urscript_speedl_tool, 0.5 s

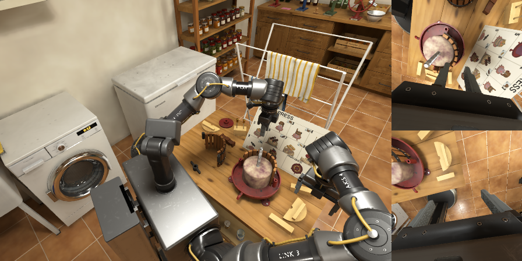R 365 725 400, 0 100 0, 70 0 -71, 110. L 278 732 767, -1 100 0, 57 1 82, 34. Base. Camera 1825, -4 68 73, 100 6 0

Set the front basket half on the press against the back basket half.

speedl(in_tool([0.000, 0.000, 0.000, 0.00, 0.00, 0.00]), a=5) # right
rq_move(0) # right
speedl(in_tool([0.195, 0.012, 0.146, 0.00, 0.00, 0.65]), a=5) # left
rq_move(175) # left
set_base([0.000, 0.000, 0.000])
